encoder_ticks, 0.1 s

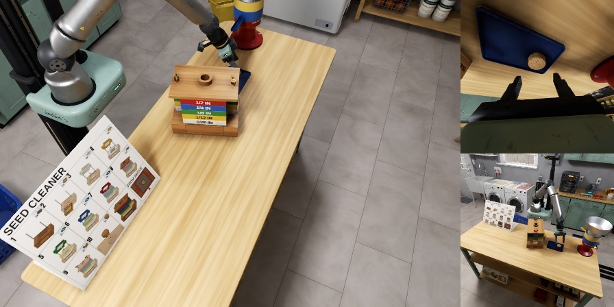R joints -43 43 2 97 -40 15 51, 520 440 78, 42 23 -88, -49 87 -1, 66. Torso joints 526. Base. Camera 955 -620 1052, -23 53 -82, 91 41 1
1554,2541,2075,3154,1597,2216,2633,66,526,0,0,2048

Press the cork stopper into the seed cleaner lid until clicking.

1535,2557,2049,3155,1589,2186,2648,66,526,0,0,2048
